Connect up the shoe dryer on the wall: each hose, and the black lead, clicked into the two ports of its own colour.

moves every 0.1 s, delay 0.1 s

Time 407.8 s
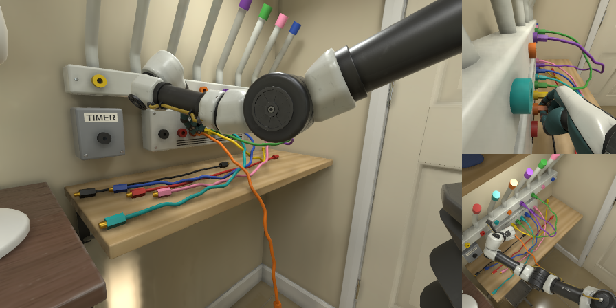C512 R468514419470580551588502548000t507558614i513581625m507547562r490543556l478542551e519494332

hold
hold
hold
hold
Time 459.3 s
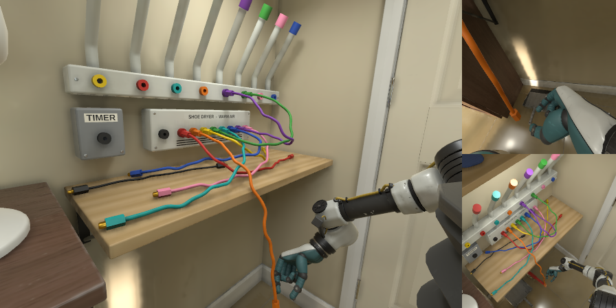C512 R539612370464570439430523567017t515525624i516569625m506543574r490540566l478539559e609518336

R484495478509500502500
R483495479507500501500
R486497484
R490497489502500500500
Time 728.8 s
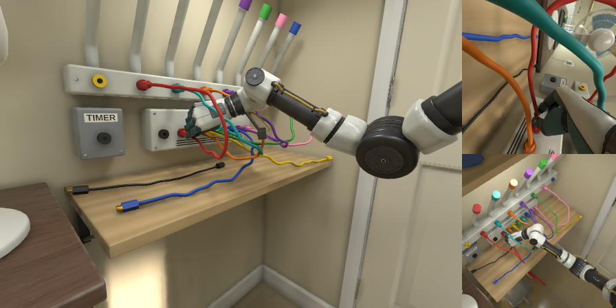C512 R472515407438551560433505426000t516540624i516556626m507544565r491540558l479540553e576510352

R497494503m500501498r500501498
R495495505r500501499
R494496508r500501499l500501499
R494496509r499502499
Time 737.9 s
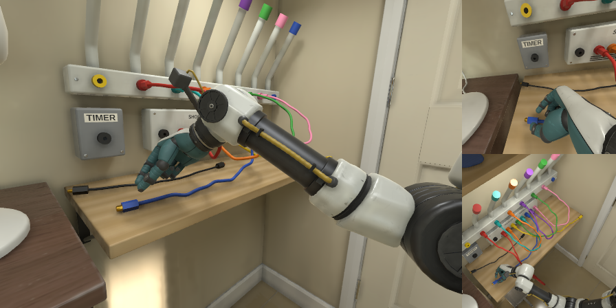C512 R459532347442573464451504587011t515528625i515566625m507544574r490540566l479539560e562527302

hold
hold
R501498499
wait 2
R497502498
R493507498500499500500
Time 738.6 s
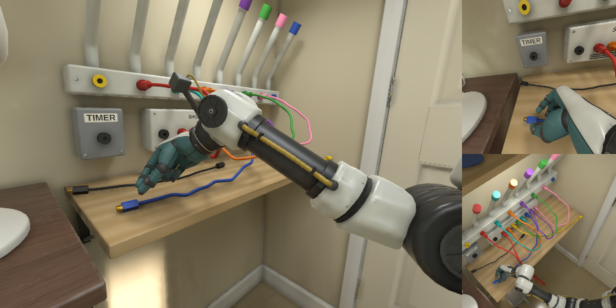C512 R459532348442573464451504587011t515528625i515566625m507544574r490540566l479539560e562526302

R489515498500498500500
R489520499
R492520499
R497515499
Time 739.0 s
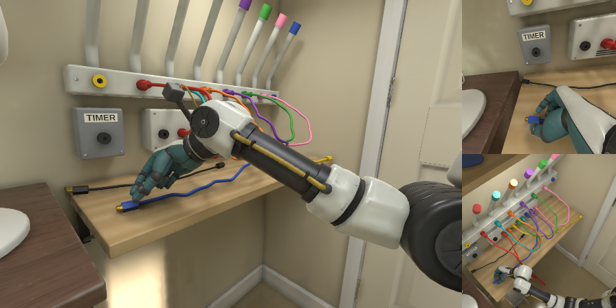C512 R455538347443573463450504586011t515528625i515566625m507544574r490540566l479539560e561526303

R500508499
hold
hold
hold
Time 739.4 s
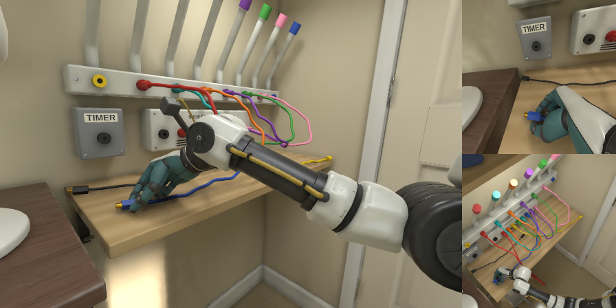C512 R455541348442573463450504586011t515528625i515566625m507544574r490540566l479539560e561526303

R500499498502499496500
R500498498503499494500
R500498498503500494500
R500499498
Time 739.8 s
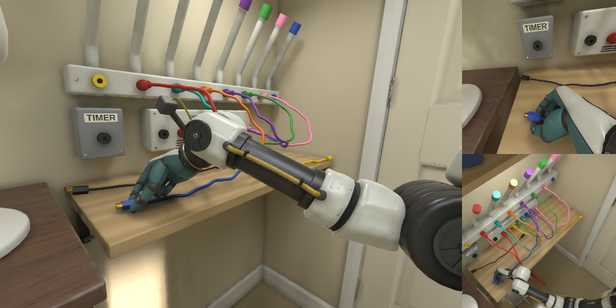C512 R455541348446577465449504586011t515528625i515566625m507544574r490540566l479539560e559525302

R500500498
hold
hold
Ri499501500
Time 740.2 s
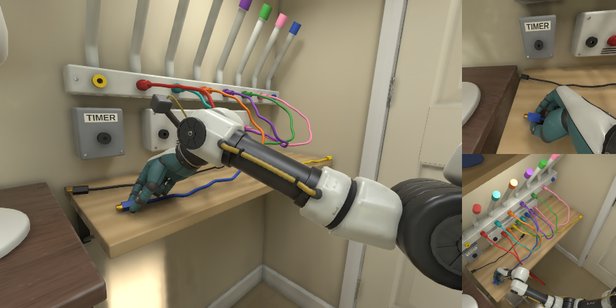C512 R455541348447578466450504586011t515528625i515565625m507544574r490540566l479539560e559525302

Rt500506500i500496500
hold
Ri500495500
Rt500501500i500494500
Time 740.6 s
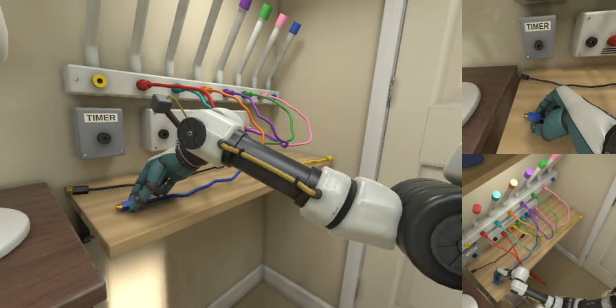C512 R454541348447578466450504586006t515532625i515564626m507544574r490540566l479539560e559525302

Rt500505498i500494498m500500499
Rt501511497i502489497m500500497r500501498l500500498
Rt501516495i502485495r500500497l501500497
Rm500500497r500500497
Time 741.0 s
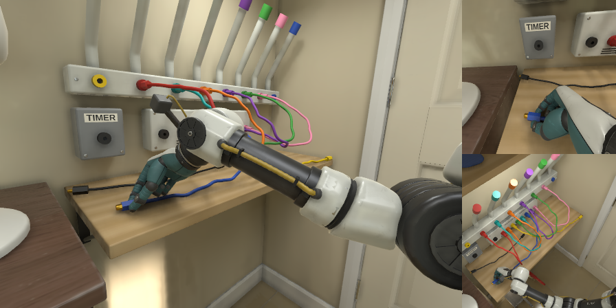C512 R454541348447578466450504586004t515534624i516562626m507544572r490540564l479539558e559525302

R501500498m500500497r500500497l501501497
Rm500500497r500500497
Rm500500497r500500497l500500498
Rm500500497r500500497l500500498
R501500497
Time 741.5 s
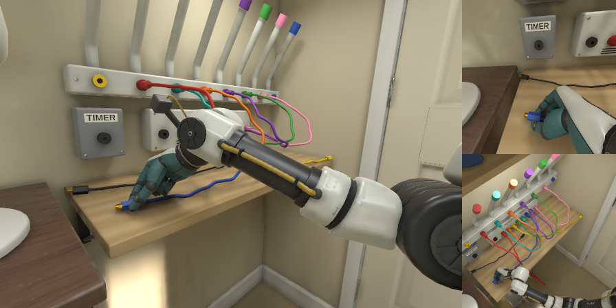C512 R454541348447578466450504586003t515534624i515561626m507544567r490540559l479540554e559525302

R502500496m500500497r500501497l500501498
R503500495
R503500494m500500497l500501498
R503500494
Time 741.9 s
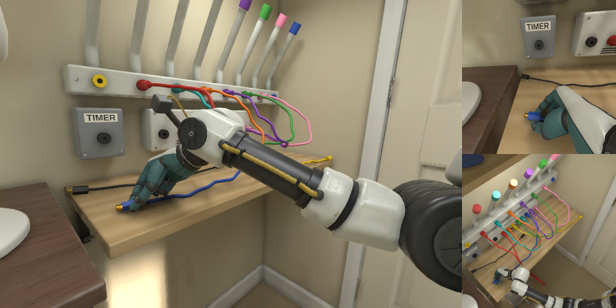C512 R455541347447578466450504586003t515534624i515561626m507544565r490541557l478541552e559525301

R503500494m500501498r500501499l500501499
R503500495
hold
Rr499502499
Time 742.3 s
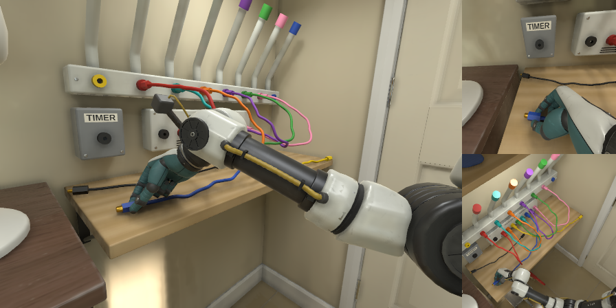C512 R456541345447578466450504586004t515534624i515562626m507545563r490543556l478542551e560525300

hold
hold
Rt502522492i504478491m500500501r500500501
Rt504531487i506470486
Rt504531486i506469485
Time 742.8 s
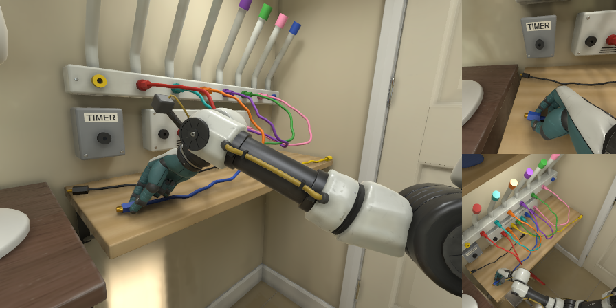C512 R456541345447578466450504586003t515535624i515561626m507545563r490543556l478542551e560525300

R501499498
R501495498m500500499r500500499
R500489499
R499480500t502523491i504476490
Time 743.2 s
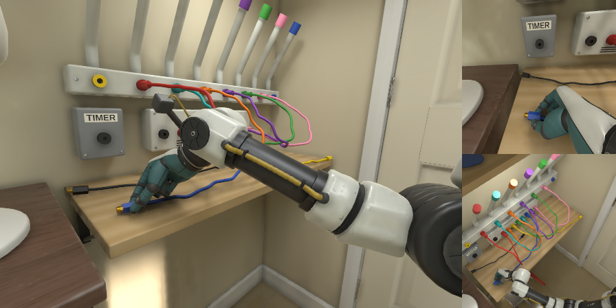C512 R456539345447578466450504586002t515536624i516561626m507545563r490543556l478542551e560525300

R499473501t501515495i502484494r500501499l500500499
R500474500t501514496i502485495
R500480500
R500488499
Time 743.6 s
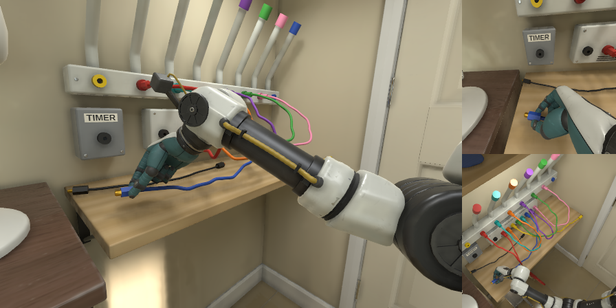C512 R456532346447578466450504586004t515535625i515562626m507545563r490544555l478542550e557524301

R500494499
hold
hold
R504498497498500500500t502518494i503482494l501500501
R509497494495500499500t502521492i504479492
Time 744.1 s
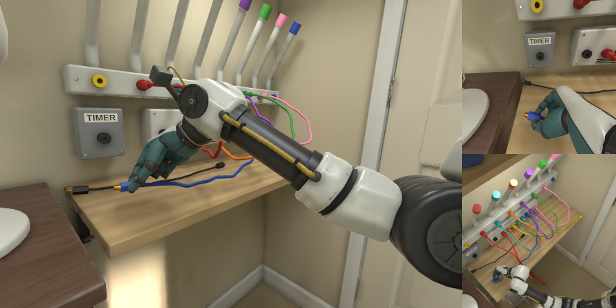C512 R456531345447577465450505586003t515535625i515562626m507545563r490544555l478542551e557523301

R518495489491500498500
R527493485487499498500t502521492
R539492482484499497500i503478491
R549491480482499495500t503525490i503474489
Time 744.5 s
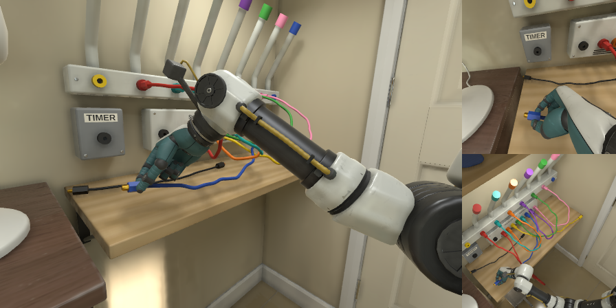C512 R465529340449573454450518585003t515535624i518562626m507545563r490544555l478542551e561526301

R557491481484500494500t503529487i503470486
R561493485487500494500t505533484i504466483
R564496493492503494500t506536481i506463480
R564498502497505494500t507540478i507460477
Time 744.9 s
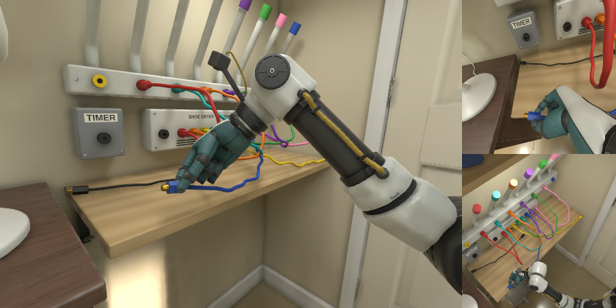C512 R486527334453567443453536581002t514536624i516561626m507545563r490544555l478542551e575532303

R561501514503510495500t507541476i509458475
R556503524507513497500
R549504532511516499500
R542503535513516500500t506536480i508459477
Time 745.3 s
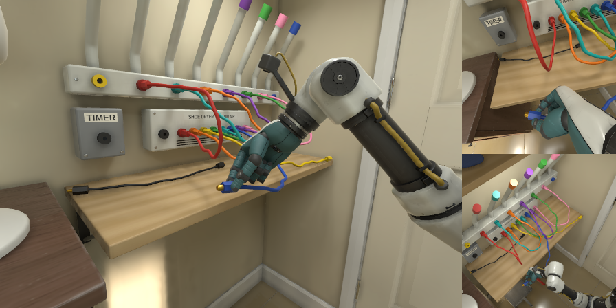C512 R509528344446573458470530591001t515538623i515563626m507545563r490544555l478542551e595536309

R535502536514517501500t505529486i507465483m500501499l500500499
R532502535515517501500t503521491i505472488r500500499
R531502533514518501500t503519492i504474489
R532503531513518501500t503524489i505471487
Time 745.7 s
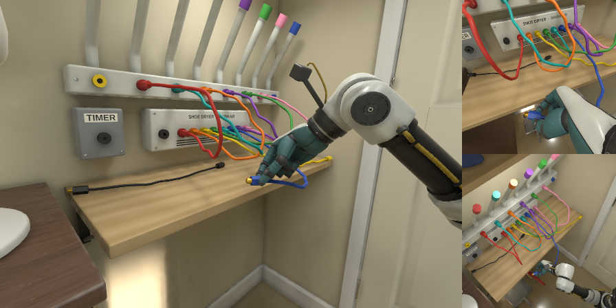C512 R520530357440578481488515598002t515537624i518563626m507546562r490544555l478542550e612535313

R533504529512519500500t504529487i504467484m500499501r500500501l500500501
R533506528511519499500t504522491i500473488m500499500
R532506526510520499500t504518493i502477491
R532506526510521498500t504519493
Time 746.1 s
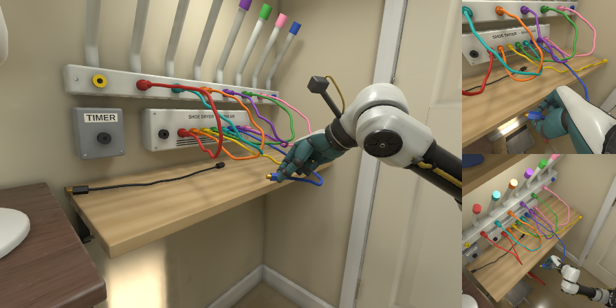C512 R532532368439579507512501599002t516536624i515562626m507545562r490543556l478542551e625532314

R531504525510520498500m499500501
R530502525511520497500t503522492i503475490l501500500
R528498525511519497500t503521492i502477491
R526495525512519496500t503520493i503478492
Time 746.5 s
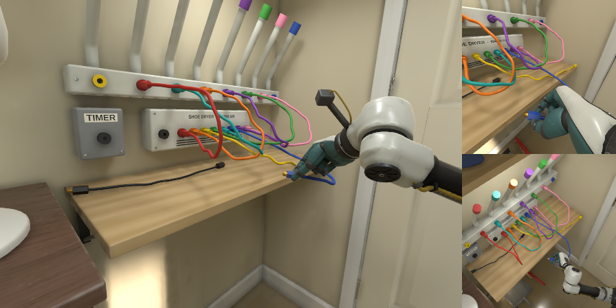C512 R544533379446578532537487592003t516536624i516562626m506545563r490544556l478542551e631530315

R523491523512517496500t503520492
R520489521512514497500t503522491i501476490
R516489517510512498500t503520492i500478491
R513489514509510498500
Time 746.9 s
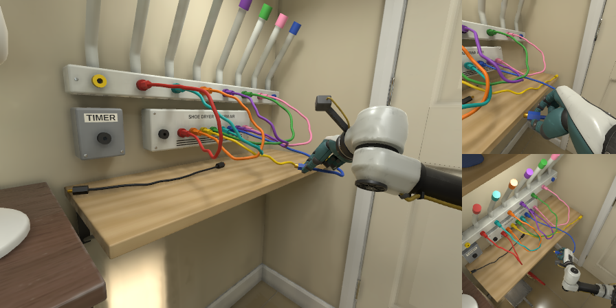C512 R553530388458574552552473581003t516535624i515561626m506545563r490544556l478542551e632528320

R509490510507508498500
R506492507506505498500
R503495504503503499500
hold
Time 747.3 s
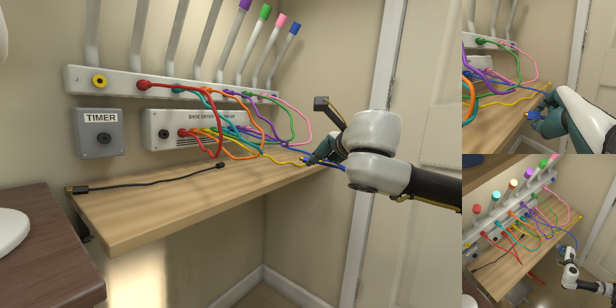C512 R556527392464570561558466574003t516536624i518562626m506545563r490544556l478542551e632527322

hold
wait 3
R499499499
hold
hold
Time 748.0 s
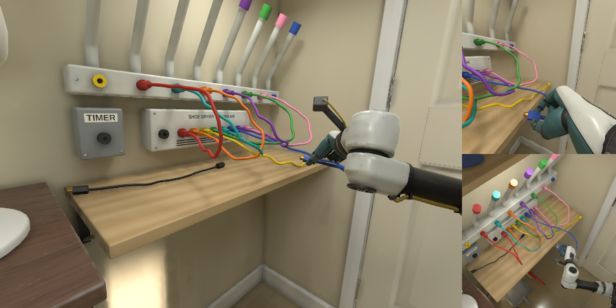C512 R556527392464570561558466574003t516536624i518562626m506545563r490544556l478542551e631527322

hold
R501494500501501500500t504520492
R503489501502502500500
R505479503504503501500
R508471504506504501500
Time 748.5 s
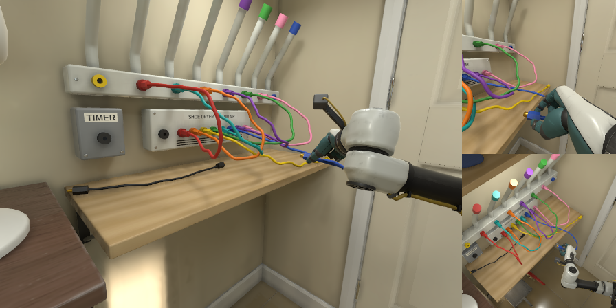C512 R557524392465569563559464572003t517536624i518562626m506545563r490544556l478542551e631527324

R509466505507504501500
R509466505507504501500
R507473504506504501500
R505481502504503501500
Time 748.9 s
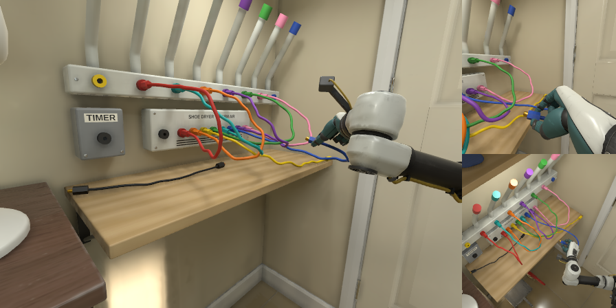C512 R560512395467562571564459565003t517536624i518562626m506545563r490544556l478542551e633522332

R502490500
hold
hold
hold
B500498500
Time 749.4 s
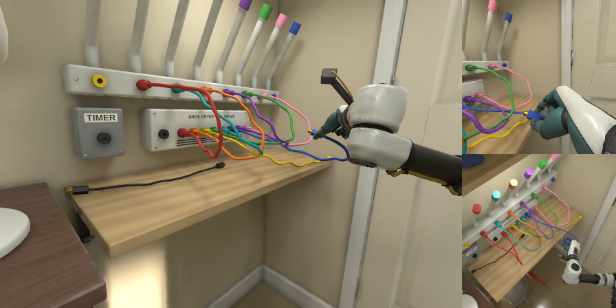C512 R561510395467562572564459565003t517536624i518562626m506545563r490544556l478542551e633521334

R500498499 B500492499
B499483497
B498473494
B498465493
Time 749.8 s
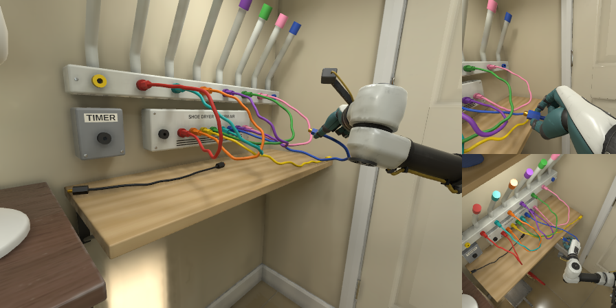C512 R564510400468562572565459564003t518536624i518562626m506545563r490544556l478542551e637521340

B497458492
B497453491
R499498498501500500500 B497450490
B497449490
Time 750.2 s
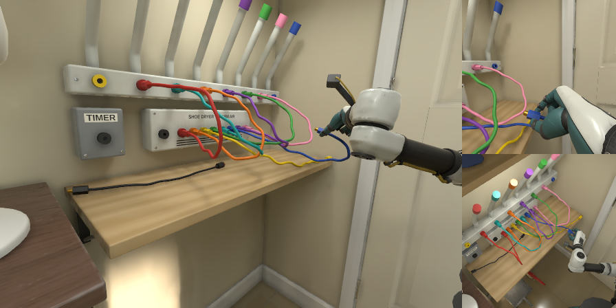C512 R577510418470562573566459562002t518536624i518562626m506545563r490544556l478542551e647521355

B497449491
B497451491
Rt500519493 B497455491
B497462492
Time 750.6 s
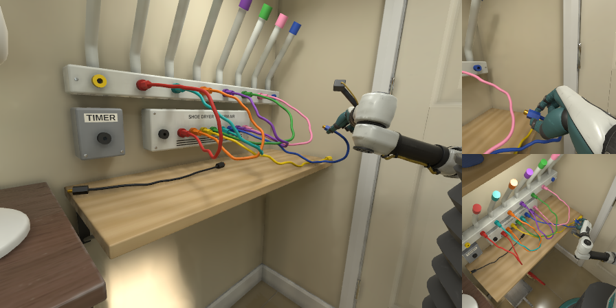C512 R590511437472561574568459561002t519536624i517562626m506545563r490544556l478542551e658522371

B498468494
B499476496
B499485497
hold
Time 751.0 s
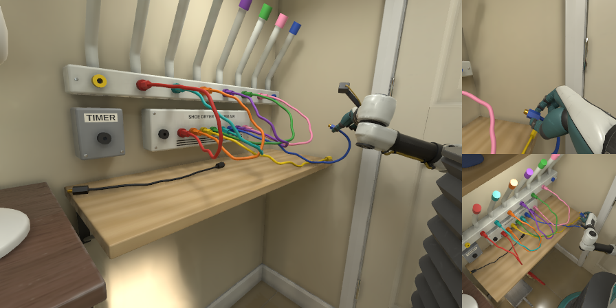C512 R597510446473561574569459560002t519536624i517562626m506545563r490544556l478542551e664522379

hold
hold
hold
Rt498519493
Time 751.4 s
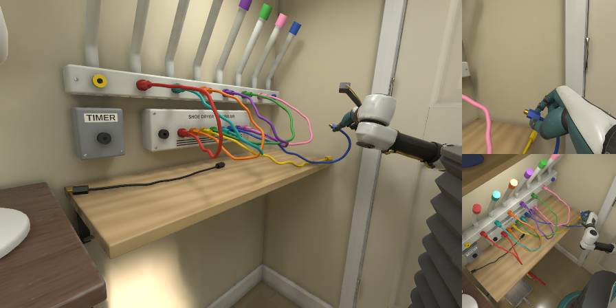C512 R597510445473561574569458559002t519536624i517562626m506545563r490544556l478542551e664522379

hold
hold
hold
R496495503499501500500
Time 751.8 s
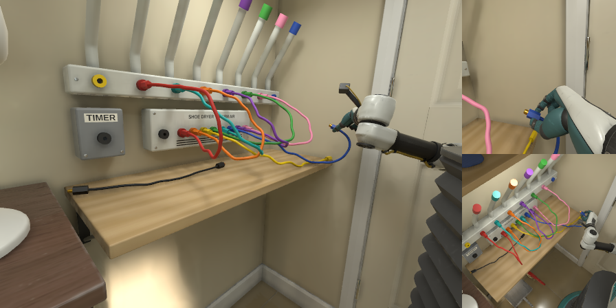C512 R597510446473561574569458559002t519536624i517562626m506545563r490544556l478542551e665521379

R492492509498502500500
R484485519496504500500
R476480527495505499500
R470474535495504497500
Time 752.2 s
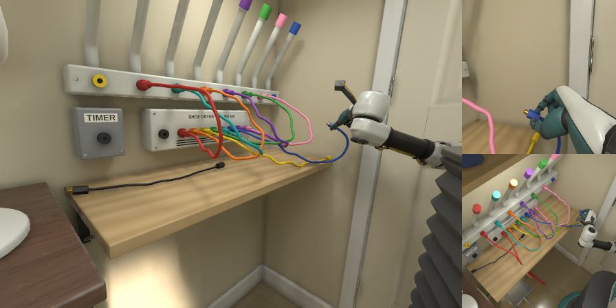C512 R592506452476564573571461558002t519536624i517562626m506545563r490544556l478542551e654523385

R467472538495503496500t497519493
R467470540495502494500t498523491i503473488
R467469540496501494500t499527488i504469485
R467468540496500493500t501531485i506466482
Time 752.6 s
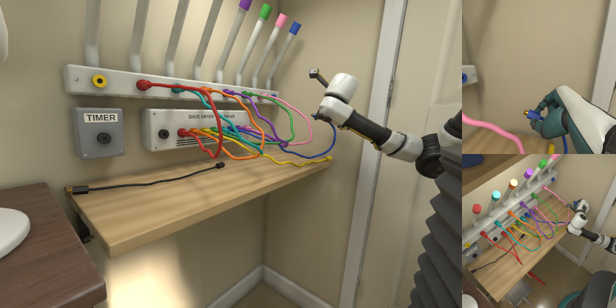C512 R581497468482571569571461559002t517536624i516561626m506545563r490544556l478542551e630520394

R466469540496499493500t502535483i508463479
R465471539496499493500t502538479i509459475
R463473538496498493500t502540478i509458474
R462478535496498494500
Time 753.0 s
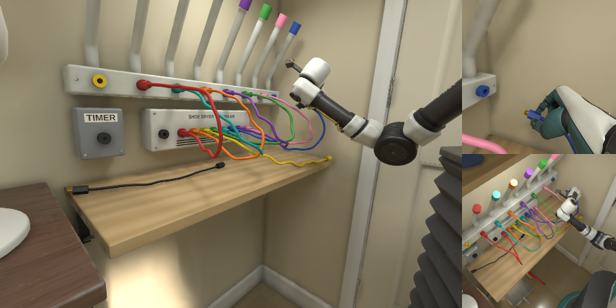C512 R568487483488576564566458562001t517537624i515561626m506545563r490544556l478542551e608511400

R464484530497498496500t502539478i509457473
R473490521499499498500
R482495513500499499500
R492498506
